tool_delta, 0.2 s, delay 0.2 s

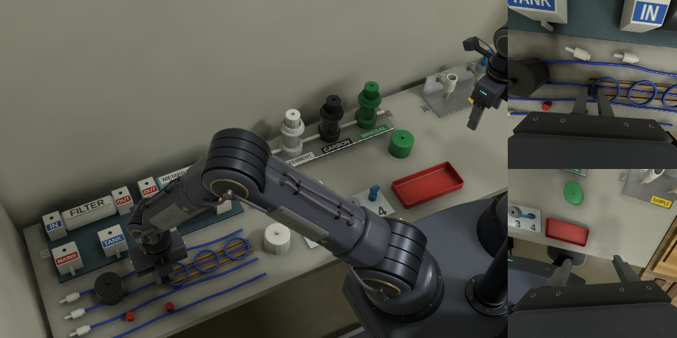R 507 1057 942, 0 100 -1, 72 0 70, 80. L -203 1249 644, 0 100 0, 90 0 43, 18. Base. Camera 1281, 0 80 60, 100 0 0

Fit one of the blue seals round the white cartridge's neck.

R500500500 L500500511500500500500 B500500500
